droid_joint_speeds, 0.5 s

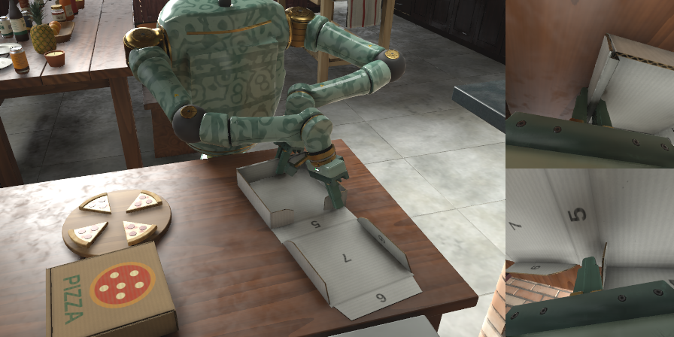R joints 81 -1 -80 67 81 -87 1, 592 87 38, 30 21 -93, -95 0 -30, 0. L joints 88 34 -101 128 88 -75 28, 358 41 24, 0 -32 -95, 100 1 0, 9. Torso joints 243. Base. Camera 1359 -466 718, -78 33 -53, 41 91 -3

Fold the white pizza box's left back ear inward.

[-0.04, 0.05, -0.09, 0.41, -0.03, -0.16, 0.42, 0.96, 0.00, 0.00, 0.00, 0.00, 0.00, 0.00, 0.00, 1.00, 0.000, 0.000, 0.000, 0.000]
